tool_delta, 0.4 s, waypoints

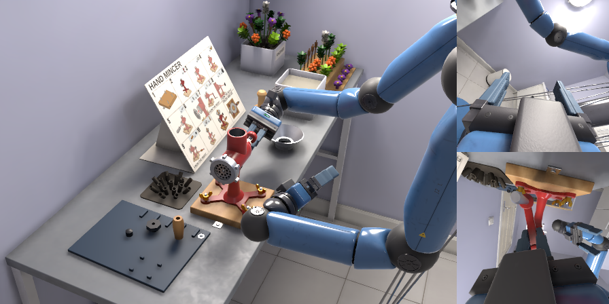R 67 774 1206, -46 20 -86, 85 37 -37, 17. L 235 744 989, 72 0 69, 37 -85 -38, 94. Base. Camera 901, 1 55 83, 100 -1 0

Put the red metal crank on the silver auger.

R498501513500500501483 L500500500 B500500500
